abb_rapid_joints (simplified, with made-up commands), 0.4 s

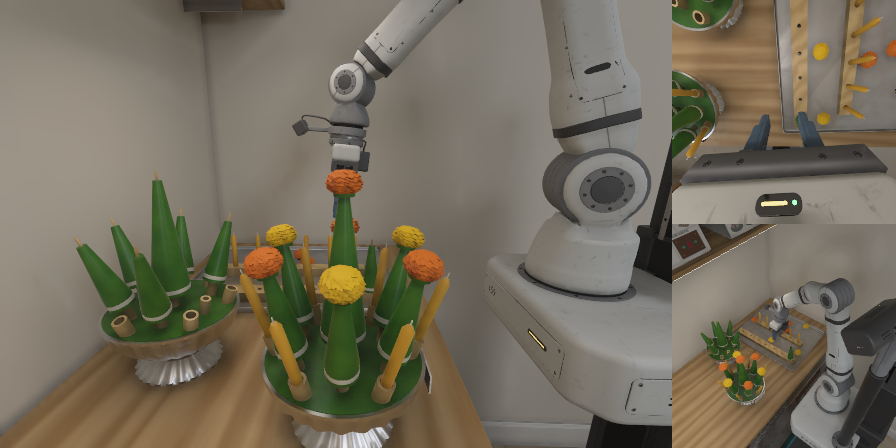R joints 15 9 126 8 41 -24, 459 -91 1011, 10 6 -99, 5 -100 -6, 40. Torso joints 506. Base. Camera 441 547 1156, 3 -96 -26, -100 -4 0
MoveAbsJ [15.5,9.0,125.5,7.5,41.0,-23.7], v10, fine, tool0;
g_MoveTo 40.1;
Set_torso [506.4];
Set_base [0.0,0.0,0.0];

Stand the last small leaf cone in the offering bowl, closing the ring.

MoveAbsJ [20.9,8.3,132.8,0.1,38.5,-19.6], v300, fine, tool0;
